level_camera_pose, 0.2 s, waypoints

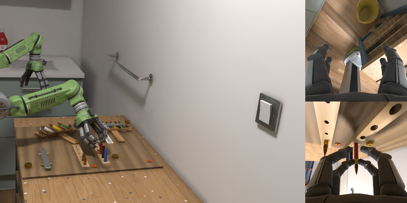R -162 625 1513, 55 70 -45, 63 0 78, 20, tips 18 -18 146, 18 18 147, -18 11 146, -18 -11 146. L -595 576 2107, 0 100 0, 90 0 -44, 126, tips 18 74 147, 18 -74 147, -18 -74 147, -18 74 147. Base. Camera 701, 3 27 96, 100 -9 0
R459656628555570455563500578020t500500500i500500500m500500500r500500500 L351644777500600500590500456126t500500500i500500500m500500500r500500500 B500500500

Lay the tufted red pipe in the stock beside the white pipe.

R458650629556571457561500579020t500499500m500480490r500519491
